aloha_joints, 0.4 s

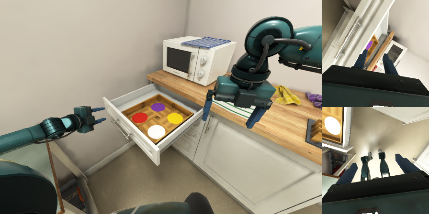R joints 109 33 -89 106 -71 97 -106, 405 -98 349, 0 0 -100, 0 -100 0, 110. L joints -46 76 24 113 -149 10 -34, 478 430 187, 90 -16 -41, 43 14 89, 45. Torso joints 410. Base. Head 15 38. Camera 113 22 591, 76 20 -61, 26 -97 0
[-0.802, 1.322, 0.417, 1.973, -2.606, 0.174, -0.599, 0.41, 1.909, 0.569, -1.549, 1.844, -1.240, 1.687, -1.844, 1.00, 0.410, 0.000, 0.000, 0.000, 0.261, 0.662]

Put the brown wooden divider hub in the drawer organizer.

[-0.550, 1.273, 0.231, 1.952, -2.467, 0.322, -0.542, 0.41, 1.909, 0.569, -1.549, 1.843, -1.239, 1.688, -1.845, 1.00, 0.410, 0.000, 0.000, 0.000, 0.262, 0.662]
